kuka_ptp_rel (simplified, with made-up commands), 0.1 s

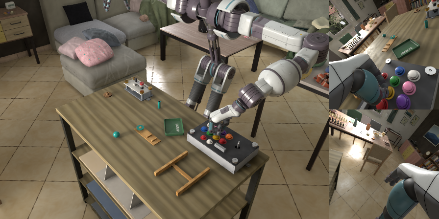R joints 115 98 -62 138 -97 99 -119, 419 -459 1313, -1 0 -100, 90 -44 -1, 119, tips 21 -14 152, 30 130 154, 6 130 155. L joints 111 94 -108 103 108 -44 -36, 552 571 986, 0 -1 -100, -82 57 0, 0, tips 22 -52 151, 26 -66 153, 8 -55 90. Torso joints 517. Base. Camera 1390 1165 1862, -52 -61 -60, -76 65 0

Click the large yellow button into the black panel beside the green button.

R: PTP_REL {A1 -0.03, A2 -0.27, A3 0.02, A4 -0.04, A5 -0.07, A6 0.15, A7 0.15}
L: PTP_REL {A1 -0.47, A2 -0.35, A3 -0.34, A4 -0.42, A5 0.38, A6 0.71, A7 -0.52}
L: SET_thumb({thumb_x -1.0, thumb_y 6.7, thumb_z 2.9})
L: SET_index({index_x -0.2, index_y -6.8, index_z 2.8})
L: SET_middle({middle_x -0.6, middle_y -0.1, middle_z -2.1})
